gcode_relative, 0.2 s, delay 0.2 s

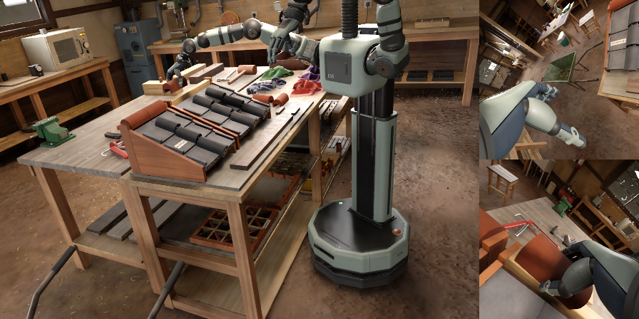R 621 -577 1085, 15 9 -98, 47 -89 -1, 49, tips 14 9 105, 16 70 105, 3 70 105, -10 70 102. L 520 118 1259, 0 0 -100, -100 0 0, 81, tips 13 10 103, 18 -89 104, 3 -89 105, -11 -90 102. Base. Camera 1297 1070 1516, -45 -77 -44, -82 56 -14

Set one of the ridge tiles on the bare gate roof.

T1 G91 G1 X-0.2 Y0.6 Z0.1 A0.4 B-0.1 C0.1 S34.3
T2 G91 G1 X-0.3 Y0.0 Z0.2
